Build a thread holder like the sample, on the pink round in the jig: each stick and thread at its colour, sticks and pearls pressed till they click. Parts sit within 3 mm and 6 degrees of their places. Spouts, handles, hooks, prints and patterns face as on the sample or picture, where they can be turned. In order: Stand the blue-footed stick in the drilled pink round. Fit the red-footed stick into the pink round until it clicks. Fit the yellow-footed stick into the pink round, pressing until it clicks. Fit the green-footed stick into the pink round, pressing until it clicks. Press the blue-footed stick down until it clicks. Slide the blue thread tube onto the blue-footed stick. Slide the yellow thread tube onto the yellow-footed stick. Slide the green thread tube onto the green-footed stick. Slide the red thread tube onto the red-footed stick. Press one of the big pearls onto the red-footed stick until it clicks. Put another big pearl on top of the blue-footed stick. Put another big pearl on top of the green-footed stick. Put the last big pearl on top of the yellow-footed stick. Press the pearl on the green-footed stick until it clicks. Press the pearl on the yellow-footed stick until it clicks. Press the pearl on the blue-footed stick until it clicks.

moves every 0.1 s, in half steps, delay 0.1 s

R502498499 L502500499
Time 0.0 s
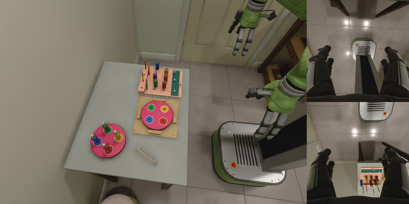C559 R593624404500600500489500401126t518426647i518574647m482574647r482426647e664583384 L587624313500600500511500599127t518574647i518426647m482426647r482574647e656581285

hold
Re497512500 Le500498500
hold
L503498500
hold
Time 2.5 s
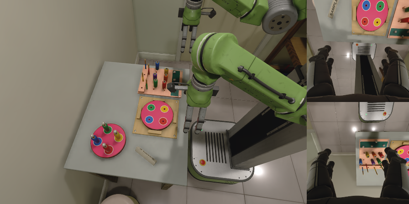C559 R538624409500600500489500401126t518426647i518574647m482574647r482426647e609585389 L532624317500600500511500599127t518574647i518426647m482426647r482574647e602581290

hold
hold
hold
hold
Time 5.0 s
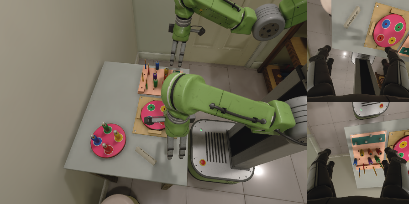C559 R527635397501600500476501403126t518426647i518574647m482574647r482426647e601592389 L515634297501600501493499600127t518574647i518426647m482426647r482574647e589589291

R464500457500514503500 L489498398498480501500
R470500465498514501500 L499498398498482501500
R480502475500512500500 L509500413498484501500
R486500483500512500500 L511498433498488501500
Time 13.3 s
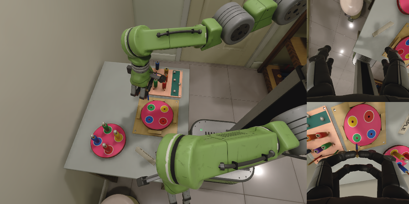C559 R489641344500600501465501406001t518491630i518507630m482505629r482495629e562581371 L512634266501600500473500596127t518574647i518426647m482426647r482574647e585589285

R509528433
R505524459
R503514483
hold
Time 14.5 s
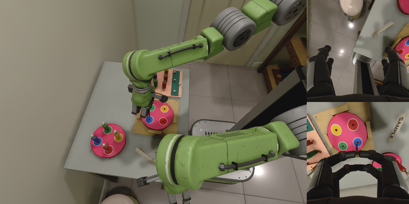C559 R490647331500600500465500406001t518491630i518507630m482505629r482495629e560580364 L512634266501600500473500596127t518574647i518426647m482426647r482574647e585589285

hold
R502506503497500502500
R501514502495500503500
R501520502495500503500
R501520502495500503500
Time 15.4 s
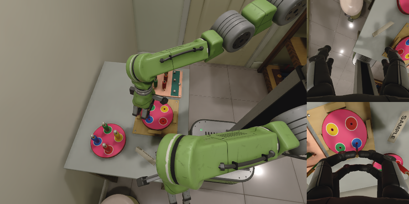C559 R490653331497600496465496407001t518491630i518507630m482505629r482495629e562583365 L512634266501600500473500596127t518574647i518426647m482426647r482574647e585589285

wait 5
R502498503
hold
hold
hold
R503508500
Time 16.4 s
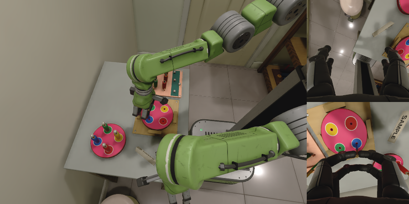C559 R490653331497600496465495407001t518491630i518507630m482505629r482495629e562584365 L512634266501600500473500596127t518574647i518426647m482426647r482574647e585589285

R503516500
R503516500
R503514500
R504514502
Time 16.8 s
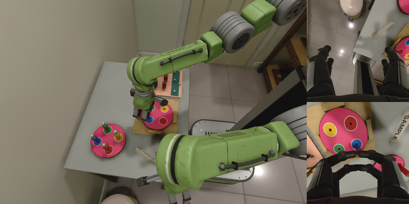C559 R490656331497600496465495407001t518491630i518507630m482505629r482495629e562584365 L512634266501600500473500596127t518574647i518426647m482426647r482574647e585589285

R504516502
R505520504502500499500
R505520504
R505518504
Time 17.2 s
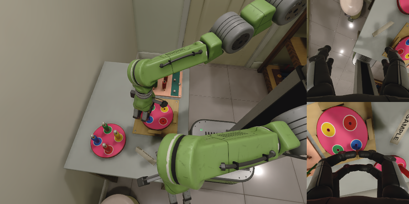C559 R490658331497600496465495407001t518491630i518508630m482505629r482495629e561584365 L513634266501600500473500596127t518574647i518426647m482426647r482574647e585589285

hold
hold
hold
R504504502t500514492i500478484m500480486r500519486
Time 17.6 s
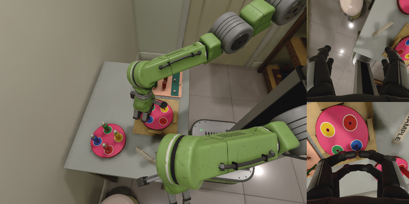C559 R490659331498600496465496406001t518491630i518508630m482505629r482495629e561584365 L512634266501600500473500596127t518574647i518426647m482426647r482574647e585589285

R501498502t500505498i500491496m500492496r500508496
Rt500499500i500500501m500500501r500501500
Rt500499499i500501500m500501500r500499500
R504500502t500498499i500502499m500502499r500499499
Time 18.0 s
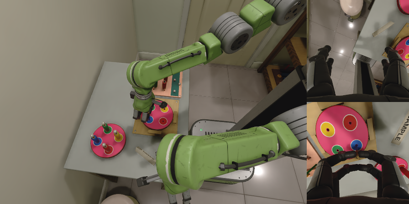C559 R490659331498600496465496406001t518490630i518507631m482506630r482495630e561584365 L512634266501600500473500596127t518574647i518426647m482426647r482574647e585589285

R504496502t500498500i500502500m500502499r500498499
R504478502t500494501i500507500m500506500r500493500
R502456506t500494500i500509500m500508500r500491500
R500444532500504500500t500497500i500506500m500507501r500492501
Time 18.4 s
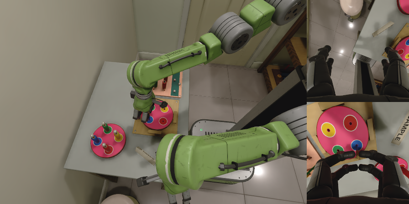C559 R490658331498600497465496406008t518487630i518511631m482509630r482491630e561584365 L512634266501600500473500596127t518574647i518426647m482426647r482574647e585589285

R501446563500508500500
R502464589500514500500
R502484606502516499500
R502498614503518498500 L502498503
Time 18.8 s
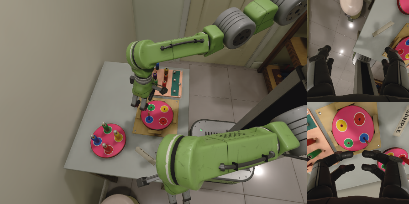C559 R490648342497600497460495409017t518483630i518517630m482516630r482484631e565584371 L513634266501600500473500596127t518574647i518426647m482426647r482574647e585589285

R499504613503520498500
R501506612502520499500
R501508612502520499500
R501508612503520498500
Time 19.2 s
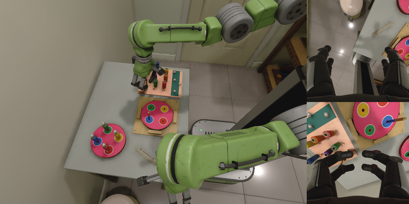C559 R490648369498600498446497416017t518483630i518517630m482516630r482484631e568586383 L512634266501600500473500596127t518574647i518426647m482426647r482574647e585589285

R501506612503520498500
R503508608502518499500
R503508601502518499500
R502504579502518499500
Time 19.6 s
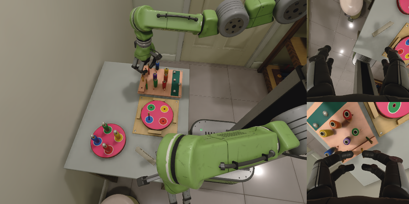C559 R490650390499600499436499424017t518483630i518517630m482516630r482484631e568586389 L513634266501600500473500596127t518574647i518426647m482426647r482574647e585589285

R502500555502516499500
R502500528
R501500509
hold
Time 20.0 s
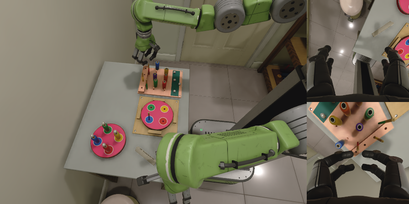C559 R490651403500600499428500431017t518483630i518517630m482516630r482484631e567586394 L513634266501600500473500596127t518574647i518426647m482426647r482574647e585589285

hold
hold
hold
hold
R502498499
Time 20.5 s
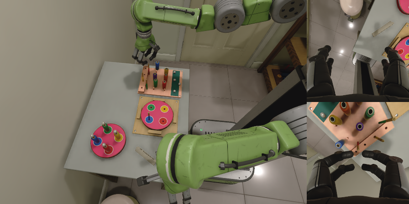C559 R490651402500600500428500431017t518483630i518517630m482516630r482484631e567586394 L513634266501600500473500596127t518574647i518426647m482426647r482574647e585589285

hold
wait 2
R503516500
R503534498500502500500
R504540499
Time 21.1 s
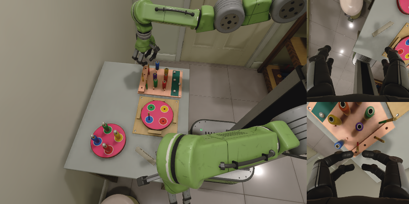C559 R490653402500600500428500431017t518483630i518517630m482516630r482484631e566586393 L513634266501600500473500596127t518574647i518426647m482426647r482574647e585589285

R503532500
R503520500
hold
hold
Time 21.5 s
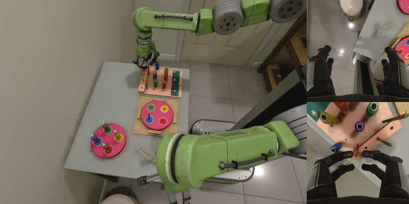C559 R490659402500600500427500431017t518483630i518517630m482516630r482484631e566588393 L512634266501600500473500596127t518574647i518426647m482426647r482574647e585589285

hold
Rt500506501i500495500m500495500r500505500
R500498500
Rt500505500i500495500m500495500r500505500
Rt500504500i500495500m500495500r500505500
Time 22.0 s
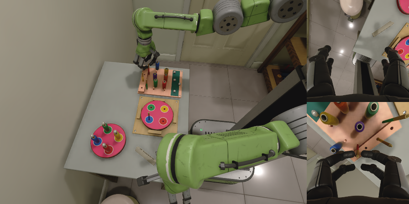C559 R490659402500600500427500431010t518488631i518514631m482513631r482487631e566588393 L513634266501600500473500596127t518574647i518426647m482426647r482574647e585589285

Ri500495500m500495500r500505500
R503498500t500503500i500495500m500495500r500505500
Rt500498500i500501500m500495500r500505500
R503496500t500506495i500489493m500491494r500510494
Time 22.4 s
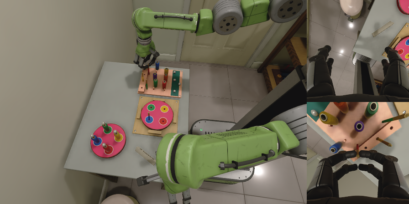C559 R490659402500600500427500431003t518491631i518510631m482507631r482492631e566588393 L513634266501600500473500596127t518574647i518426647m482426647r482574647e585589285

R503480500t500514489i500479484m500482485r500519485
R503458498t500519485i500473478m500475477r500525477
R506438484500498500500t500518487i500475480m500476480r500524479
R510428466500496500500t500518487i500473479
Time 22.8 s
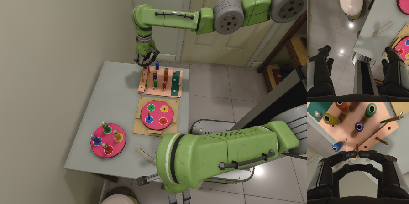C559 R490655402500600500427500431001t518492630i518508630m482505629r482495629e567587393 L512634266501600500473500596127t518574647i518426647m482426647r482574647e585589285

R518440438502492499500
R522460413502490499500t500518486m500476480
R524480399499490498500
R526494398499490498500
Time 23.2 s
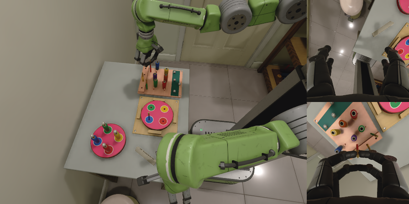C559 R493643390500600501431500428001t518492630i518509630m482505629r482495629e570584388 L513634266501600500473500596127t518574647i518426647m482426647r482574647e585589285

R526502398499488498500
R525502397500488500500
R527504397498488501500
R527504397497488500500
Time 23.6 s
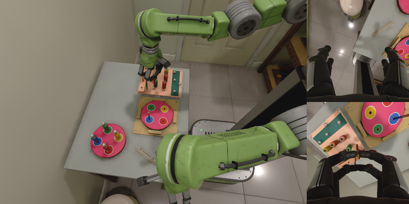C559 R498643365500600501438501421001t518492630i518509630m482505629r482495629e574584379 L512634266501600500473500596127t518574647i518426647m482426647r482574647e585589285

R526504398499488498500
R526504398500488500500e498500462
R524508402498488501500e498504462
R524514409497488500500
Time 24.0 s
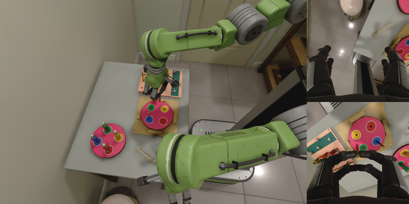C559 R503644345500600501444501417001t518492630i518509630m482505629r482495629e575584373 L513634266501600500473500596127t518574647i518426647m482426647r482574647e585589285

R519516433497490500500
R511518457498492501500
R507512483
hold
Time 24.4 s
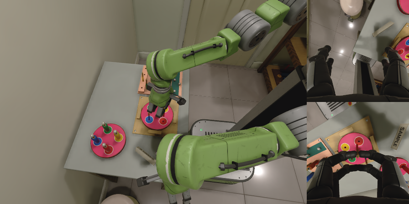C559 R506648330500600501451501413001t518492630i518509630m482505629r482495629e574584367 L513634266501600500473500596127t518574647i518426647m482426647r482574647e585589285

R501498502
hold
R501502502e497488500
R501512504496498501500e501498504 Le500494500
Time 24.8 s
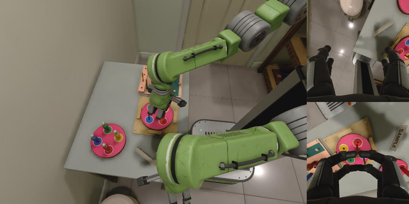C559 R506648329500600500451500413001t518492630i518509630m482505629r482495629e574584367 L513634266501600500473500596127t518574647i518426647m482426647r482574647e585589285

R501524504494498502500
R501532504494500502500
R500528503
R501522502
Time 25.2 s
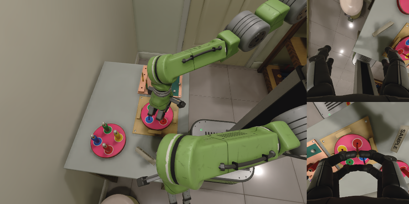C559 R506653330499600497452497413001t518492630i518509630m482505629r482495629e575585368 L513634266501600500473500596127t518574647i518426647m482426647r482574647e585589285

R503516500
R503512500
R504512502
R502512503
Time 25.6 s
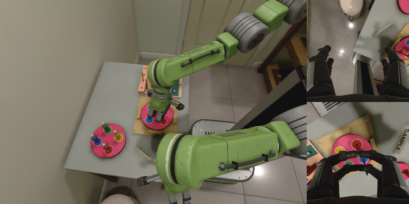C559 R506657330499600497452497413001t518492630i518509630m482505629r482495629e575587368 L513634266501600500473500596127t518574647i518426647m482426647r482574647e585589285

R502514503
R504516502
R505520504
hold
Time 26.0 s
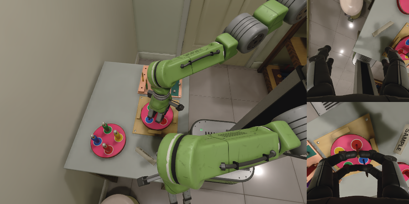C559 R506658330499600496452496413001t518492630i518509630m482505629r482495629e574587368 L513634266501600500473500596127t518574647i518426647m482426647r482574647e585589285

hold
hold
R507514503
hold
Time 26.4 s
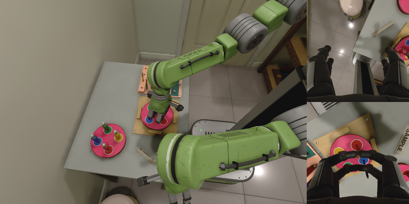C559 R506659330499600496452496413001t518492630i518509630m482505629r482495629e574587368 L513634266501600500473500596127t518574647i518426647m482426647r482574647e585589285

R508514504
hold
R505514504
R505514504
hold
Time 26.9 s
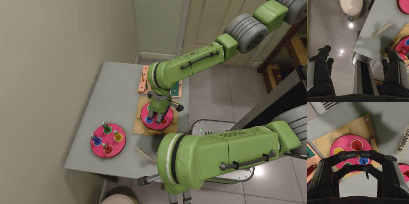C559 R506659330499600496452496413001t518492630i518509630m482505629r482495629e574588368 L513634266501600500473500596127t518574647i518426647m482426647r482574647e585589285

hold
R504506502t500509494i500484490m500486491r500514491
R501500502t500500501i500499500m500499500r500501500
R501500502t500499500i500501500m500501500r500499500
R503500500501502502500t500498500m500501500r500499500
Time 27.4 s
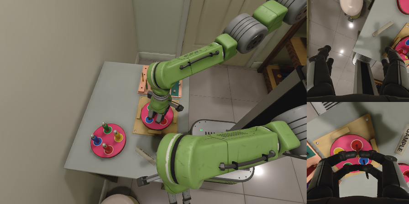C559 R505659330499600496452496413002t518491630i518509630m482506629r482494630e574587368 L512634266501600500473500596127t518574647i518426647m482426647r482574647e585589285

Rt500498499i500502500m500501499r500499499
R504494502t500497499i500502500m500502499r500498499
R502476503t500493501i500507500m500508500r500492500
R499458508500498500500t500495501i500506500m500508501r500492501
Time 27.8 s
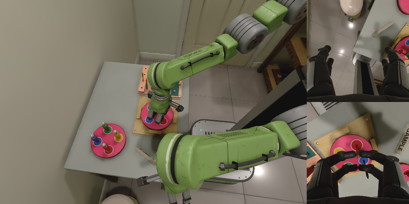C559 R506657330498600497451497413010t518487629i518512630m482509629r482491629e575587368 L513634266501600500473500596127t518574647i518426647m482426647r482574647e585589285

R485456538i500504500r500493501
R472464571m500504501
R464478594m500502501
R458492603502500499500
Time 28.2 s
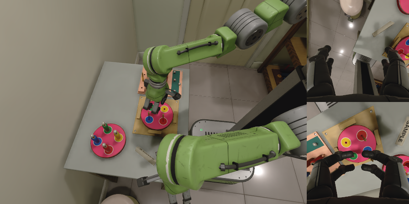C559 R500650342499600497452496413016t518484630i518516630m482516630r482484630e573585373 L513634266501600500473500596127t518574647i518426647m482426647r482574647e585589285

R457500605
R458502603503500498500
R460502602
R460502602503500500500
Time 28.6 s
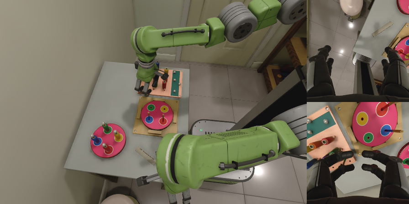C559 R492650362500600498452498412016t518484630i518516630m482516630r482484630e569584378 L512634266501600500473500596127t518574647i518426647m482426647r482574647e585589285

R459502601
R461500597503500500500
R471500577
R480500551503500500500
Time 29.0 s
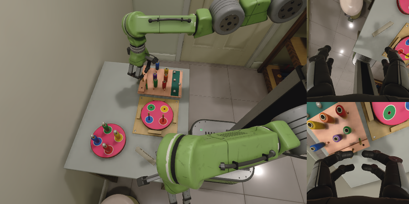C559 R483651382501600499452499412016t518484630i518516630m482516630r482484630e561582385 L513634266501600500473500596127t518574647i518426647m482426647r482574647e585589285

R491500526
hold
hold
hold
